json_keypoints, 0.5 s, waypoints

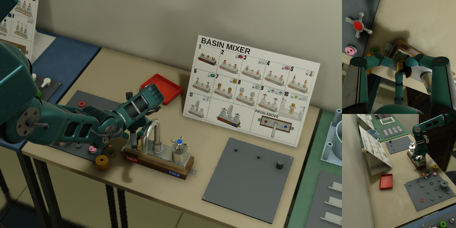R 539 69 67, 0 0 -100, 18 -98 0, 31, tips 0 -23 136, 21 12 136, -20 12 137. Base. Camera -327 -645 1383, 57 37 -73, 55 -84 0
{"arm": {"points": [538.5, 68.8, 186.8, 533.9, 93.6, 66.8, 543.2, 43.8, 66.8], "thumb": [0.0, -23.4, 136.4], "index": [21.2, 12.2, 136.4], "middle": [-20.0, 11.5, 136.9]}, "base": [0.0, 0.0, 0.000]}

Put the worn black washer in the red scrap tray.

{"arm": {"points": [538.5, 68.8, 186.9, 535.6, 84.6, 66.9, 541.5, 52.9, 67.0], "thumb": [0.0, -18.4, 133.3], "index": [12.0, 6.6, 131.0], "middle": [-9.8, 5.9, 131.2]}}
